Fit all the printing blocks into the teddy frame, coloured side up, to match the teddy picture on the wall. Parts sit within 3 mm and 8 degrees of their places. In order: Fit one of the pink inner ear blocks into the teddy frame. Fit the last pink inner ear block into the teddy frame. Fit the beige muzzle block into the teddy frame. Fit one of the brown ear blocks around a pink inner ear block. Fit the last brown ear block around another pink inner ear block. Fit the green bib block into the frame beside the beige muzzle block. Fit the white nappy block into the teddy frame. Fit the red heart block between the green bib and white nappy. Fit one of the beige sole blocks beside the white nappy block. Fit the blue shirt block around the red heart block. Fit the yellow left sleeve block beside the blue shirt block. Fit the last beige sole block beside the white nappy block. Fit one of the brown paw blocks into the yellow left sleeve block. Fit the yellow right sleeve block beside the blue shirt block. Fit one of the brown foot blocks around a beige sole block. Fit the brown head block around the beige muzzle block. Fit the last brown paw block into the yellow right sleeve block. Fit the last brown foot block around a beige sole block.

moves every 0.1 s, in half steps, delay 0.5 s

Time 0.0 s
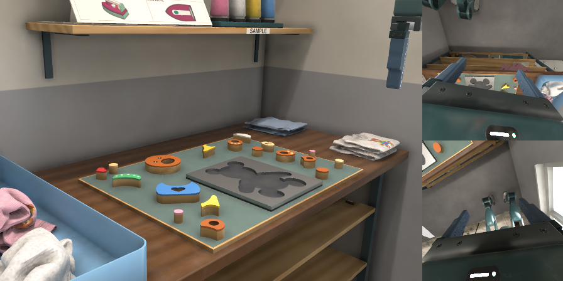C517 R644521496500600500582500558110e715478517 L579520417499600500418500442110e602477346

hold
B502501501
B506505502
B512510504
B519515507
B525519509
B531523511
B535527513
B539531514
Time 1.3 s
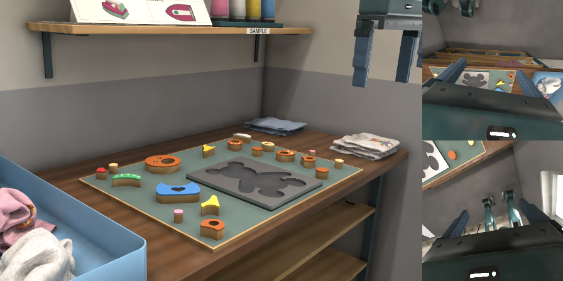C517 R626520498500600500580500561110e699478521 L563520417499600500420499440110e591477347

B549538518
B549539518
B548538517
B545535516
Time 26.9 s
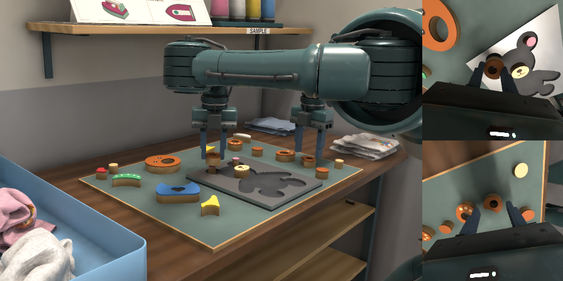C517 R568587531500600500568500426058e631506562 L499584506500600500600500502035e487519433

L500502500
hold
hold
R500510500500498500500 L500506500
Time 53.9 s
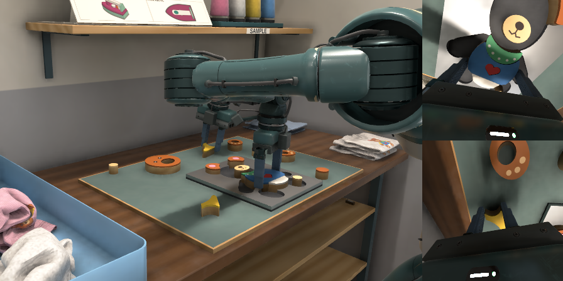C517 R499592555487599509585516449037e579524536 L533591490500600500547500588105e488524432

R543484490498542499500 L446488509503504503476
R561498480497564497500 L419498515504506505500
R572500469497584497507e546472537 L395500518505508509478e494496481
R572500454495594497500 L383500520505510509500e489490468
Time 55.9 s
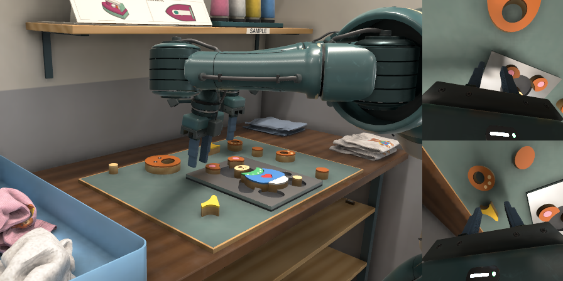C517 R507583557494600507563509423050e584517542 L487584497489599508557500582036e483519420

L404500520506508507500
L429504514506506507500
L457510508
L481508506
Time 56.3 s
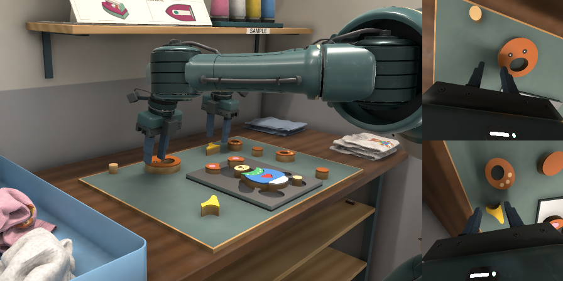C517 R504587560494600506575508434050e578521536 L459584502484598513563500577036e484520422

hold
hold
L500500500
R500502500
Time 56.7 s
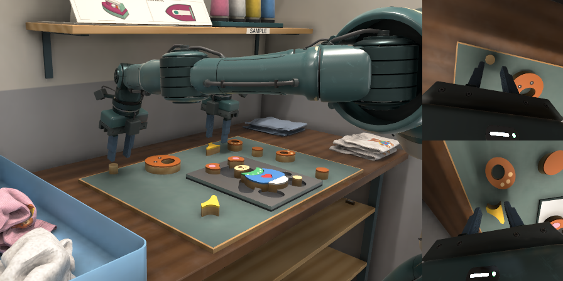C517 R503587560494600506575509434050e578521536 L438584505480596518568500573036e487523431

R500510500
R501520502498498501500
R501522502
R500520500
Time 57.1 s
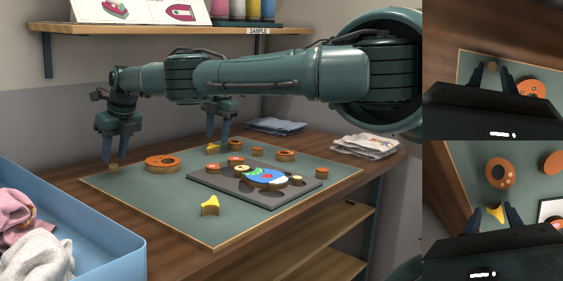C517 R503587560494600506575509434050e578521536 L436585505479596519568500573036e488523433

R500516500
R500512500500500500484
R500506500
hold
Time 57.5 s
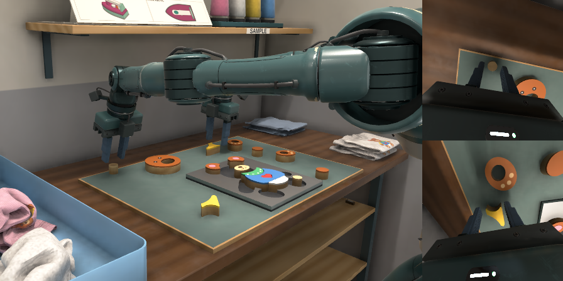C517 R504589561493600505575508435050e578522535 L435585505479596519568500573036e488523433

hold
hold
R500500500500500500496
R500496500
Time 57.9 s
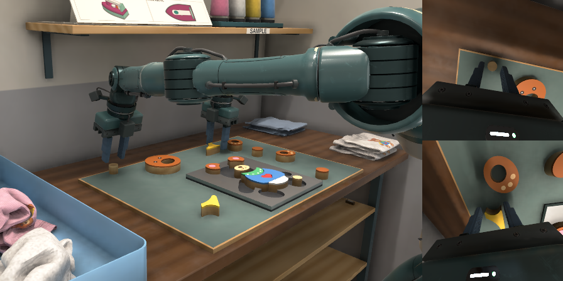C517 R504593560493600505575508435038e577524534 L435585505479596519568500573036e488523433

R500486500
R500474500
R501462498500504500500
R504454491500510500500
R506466471500526500500
R510482449499544498500
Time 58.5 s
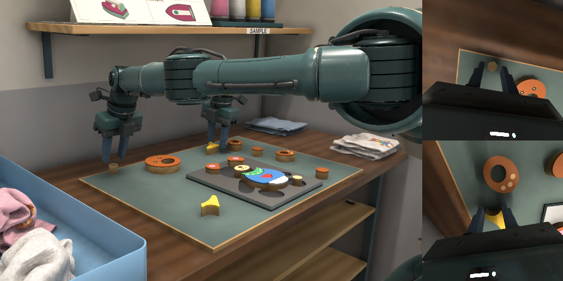C517 R504591560493600505575508435037e578524535 L435585505479596519568500573036e488523433

R515496423498566499500
R519500407496582499500
R520500396496592499500
R521500392496594499500
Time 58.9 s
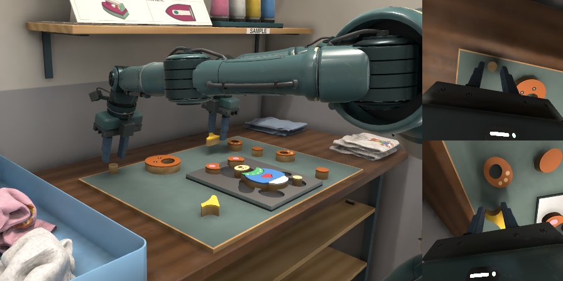C517 R504584559493600506571509431037e579520537 L435585505479596519568500573036e488523433

R521500388496596499500
R521500388496600499500e488484487
R522500383496604499500
R521500386496602501500
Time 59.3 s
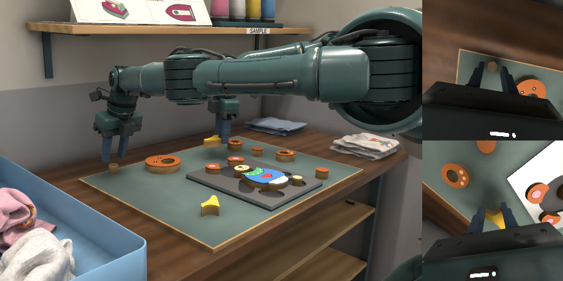C517 R508583542497600507528507404037e583516541 L435585505479596519568500573036e488523433

R521498386497602503500
R521500386497602503500
R518500391497598503500
R516500399499590502500
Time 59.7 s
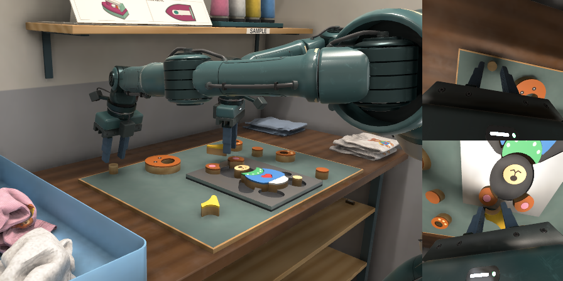C517 R512583518501600504458504409037e582513540 L436586505479596519568500573036e488524433

R515502414499576502500
R510504443499552502500
R506504469498530501500
R500502487500514500500
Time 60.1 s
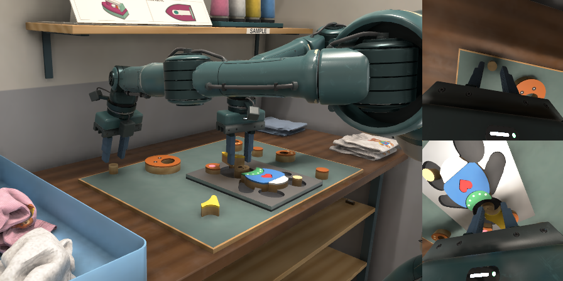C517 R517583493501600501408501461037e578510535 L436585505479596519568500573036e488524433

hold
hold
R501500502
R500504500 L500502500
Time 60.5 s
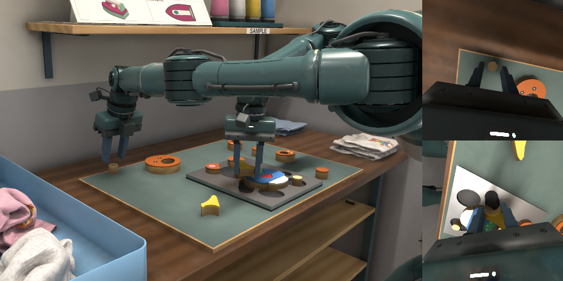C517 R520583478499600500400499508037e573509529 L435585505479596519568500573036e488524433

R498516499 L500508500500502500500
R498524499498500499490 L501514502
R500522500498502501500 L501516502
R502516501500502500500 L501514502
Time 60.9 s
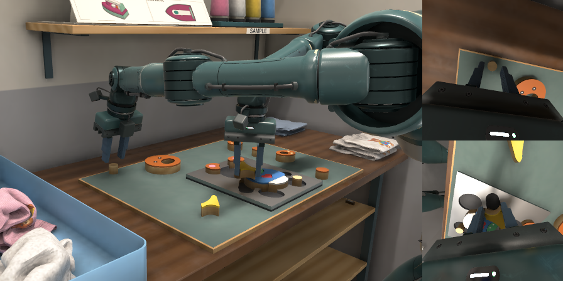C517 R520583477499600500401499512037e572509528 L436585505479596519568500573036e488524433

R502512501 L500512500
R502512499 L500512500
R500512500500502500500 L500510500
R500512500 L500508500
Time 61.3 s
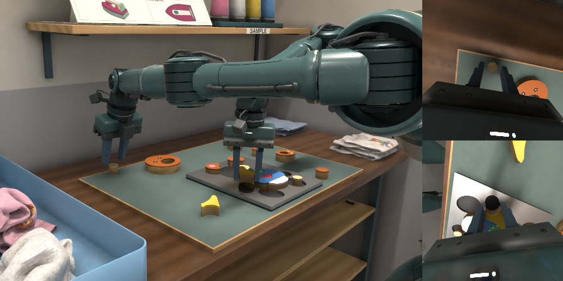C517 R520587476500600499401500512036e572511527 L435587506479596519569500573036e488525433

R501510502500498500500 L500508500
R501508502500496500510 L500506500500500500484
R501504502500498500505
R501500502
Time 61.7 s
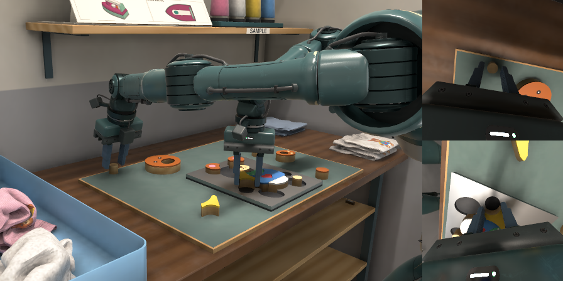C517 R520590477500600499401500513036e572513527 L435590506480596519569500573036e489526434

hold
hold
hold
L500500500500500500497
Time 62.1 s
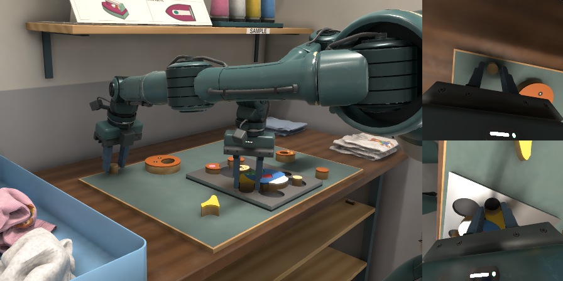C517 R520592477500600499401500512041e572514527 L435591506479596519569500573031e489527434

hold
R500496500 L500494500
R500490500 L500482500
R501480502 L502470499
R501472504 L504456499
R502472514500500500505 L513454494e488468472
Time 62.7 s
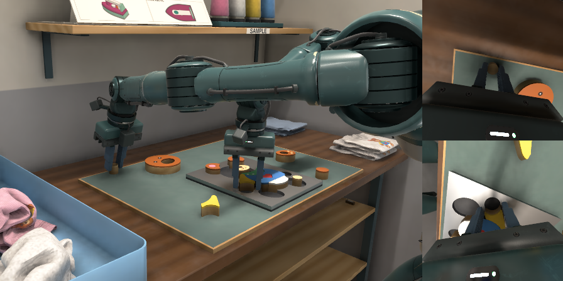C517 R520592477500600499401500512041e572514528 L435591506479596519569500573022e489527434

R508482535 L536470487500502500500
R512492563 L562488478500506500500
R519498592 L589498468500508500500
R522500612 L610498462500508500500
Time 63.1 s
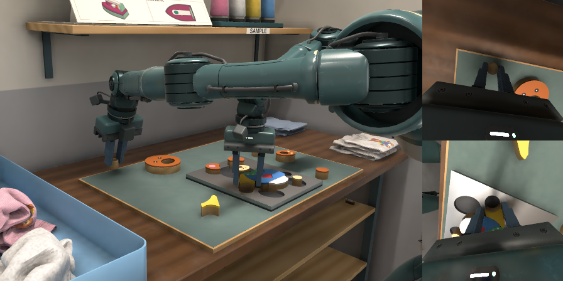C517 R520588478500600500401500512041e572512528 L436585506479596519569500573022e488524432

R527500619 L621500458499508498500
R527500621 L624500455499508498500
R526500624 L624500455499510498500
R526502624 L623500456499510498500e497490468
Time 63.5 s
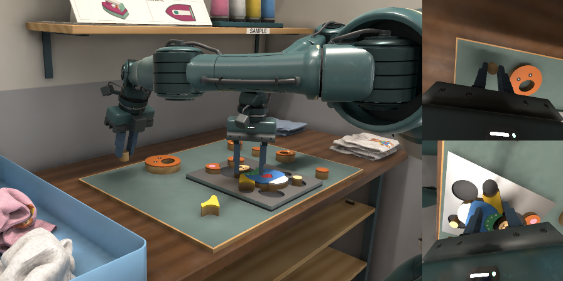C517 R522585487500600499401500512046e576510533 L445581502479596520571500571022e484520424

R526502624 L623500458499510498500
R524500618 L623500458499510498500
R523500606 L623500456499508498500
R519504588 L624500455499508498500
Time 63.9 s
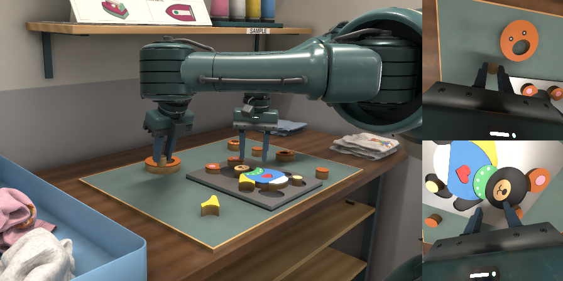C517 R527585513500600499401500512046e590509546 L471581493481596521575500566022e481518409

R511510559 L625500457499510498500e504506528
R506512536 L621500458498510499500e504504543
L606500463500508500500e506506548
R501502504 L587502470500506500500
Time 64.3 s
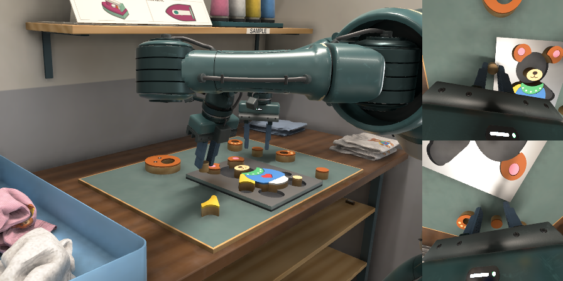C517 R532585539500600499401500512046e602510554 L497581485483596523579500561022e481517404

L560508478499504498500
L534512488
L515506496500502500500
L504502499500502500500
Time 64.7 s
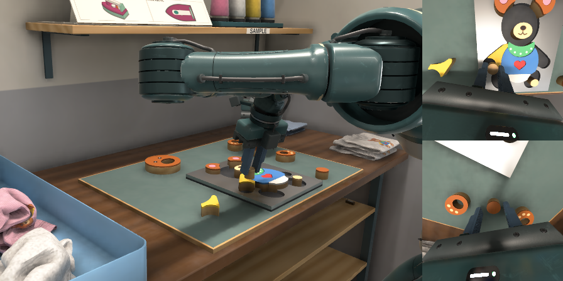C517 R535587550500600499401500512046e607512556 L526581475484596524584500555022e481519411

L500500500
hold
R499504498 L501504502
R498510499502502501500 L499518502498500501500
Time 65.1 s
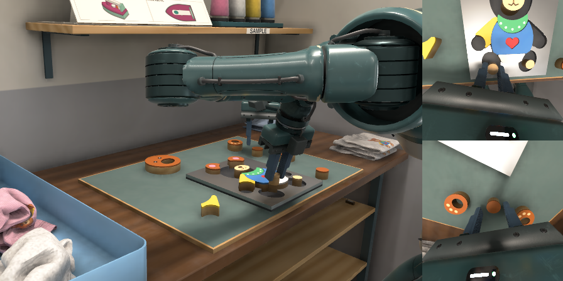C517 R535587550500600499401500512046e607512556 L535583472485596524585500553022e482521416

R498516499 L498528501
R498518499 L498528501
R499516498 L500522500
R500514500 L500516500
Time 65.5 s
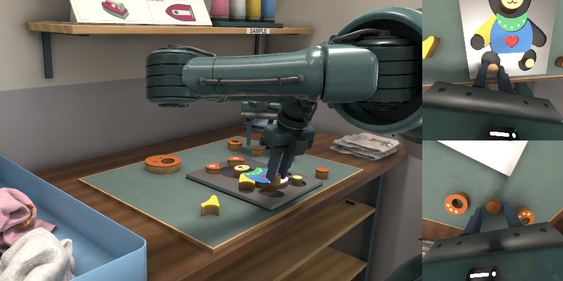C517 R535587550500600500401500512046e607512556 L535583472485596524585500553022e482521416

R500512500 L500514500
R500508500 L500512500
R500506500500500500484 L500508500500500500505
hold
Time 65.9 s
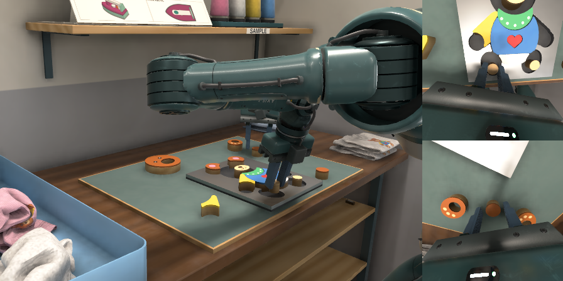C517 R534590550499600501401499513046e606513556 L534588472485596523585501553022e483524417

hold
hold
hold
hold
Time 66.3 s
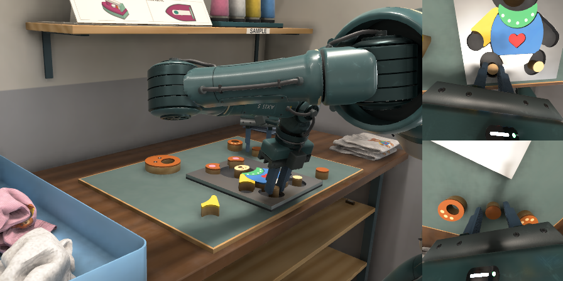C517 R534592550499600501401499513046e606514556 L534591472485596523585501553022e483526417

R500500500500500500497
R500498500
R500494500 L500494500
R500482500 L500486500
R499470498 L499478498
R499458496 L497468497e498474499
R497456484 L487466491498502499515
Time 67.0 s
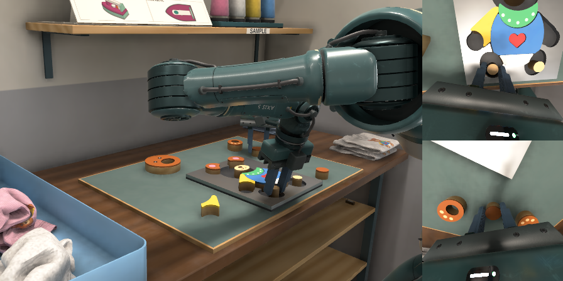C517 R534593550499600501401499513032e606515556 L534591472485596523585501553027e483527417

R493470462 L471478479495508497500
R487486435 L451492462493514496518
R480496404 L429500444490520495500
R477500384e451488475 L416502433486522494500
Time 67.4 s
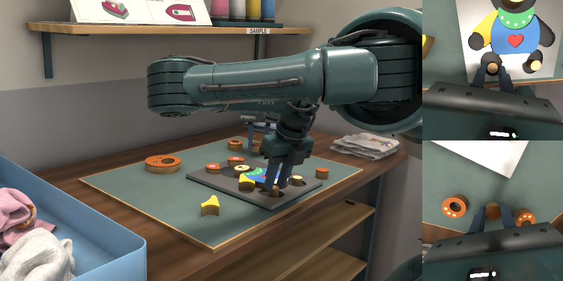C517 R534587550499600501401499513032e607512556 L534587472485596523585501553027e482523416

R474500376 L408502427484524494500
R474500374 L403500426484526494500
R475500370498500499500 L400500423484528494500
R475500372 L405500426484526496500
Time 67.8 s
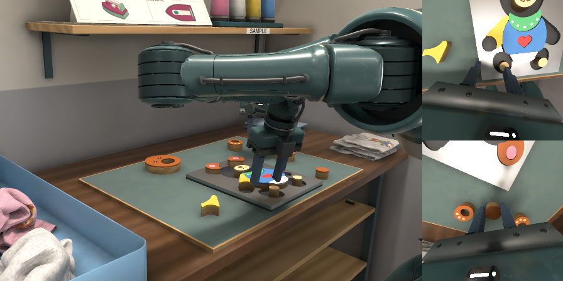C517 R532583539499600501401499513032e605509555 L527584466489597520589501546050e481520406

R473500372 L416502433487524498500
R474500376 L432500447489520499500
R478502388 L452500464492514500500
R482502409 L471500479494508502500
